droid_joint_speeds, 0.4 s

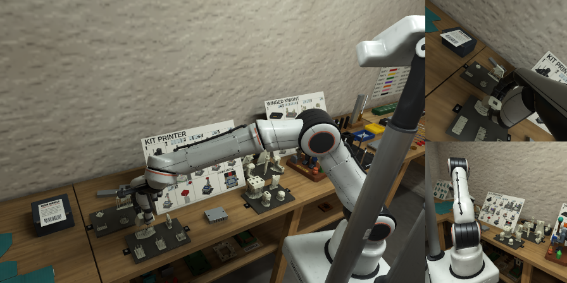R joints -77 33 82 -54 62 63, 307 656 101, -5 -2 -100, 95 30 -5, 30, tips 21 41 176, 33 92 178, 9 92 178, -14 61 79, -31 59 72. Torso joints 441. Base. Camera -479 646 853, 83 -22 -51, -22 -97 6

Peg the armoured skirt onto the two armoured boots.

[0.09, -0.50, 0.67, 0.00, -0.22, 0.09, 0.89, 0.000, 0.000, 0.000, 0.000, 0.000, 0.000, 0.000, 0.000, 0.000, 0.000, 0.000, 0.000, 0.000, 0.000, 0.000, 0.000, 0.000, 0.000, 0.000]
